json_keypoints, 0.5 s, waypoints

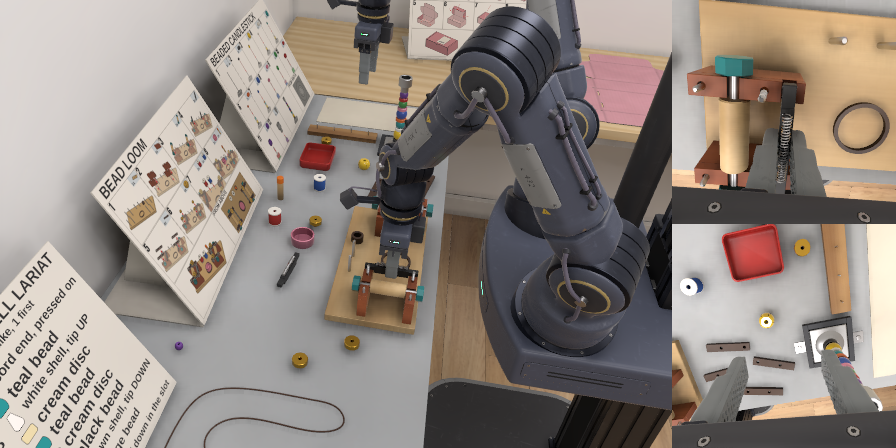R 462 -401 231, 1 0 -100, -11 -99 0, 60. L 341 63 76, 0 0 -100, -1 -100 0, 9. Base. Camera 324 891 813, 11 -78 -62, -98 -18 4
{"right": {"points": [460.9, -400.4, 351.2, 466.1, -360.7, 231.1, 457.0, -440.5, 231.2]}, "left": {"points": [341.1, 63.3, 195.7, 341.3, 48.1, 75.8, 341.6, 77.3, 75.6]}, "base": [0.0, 0.0, 0.000]}

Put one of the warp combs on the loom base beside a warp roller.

{"right": {"points": [460.8, -400.3, 351.2, 466.0, -360.8, 231.2, 456.9, -440.5, 231.3]}, "left": {"points": [341.1, 63.3, 186.6, 341.4, 52.8, 66.6, 341.6, 72.8, 66.5]}, "base": [0.1, 0.1, 0.000]}
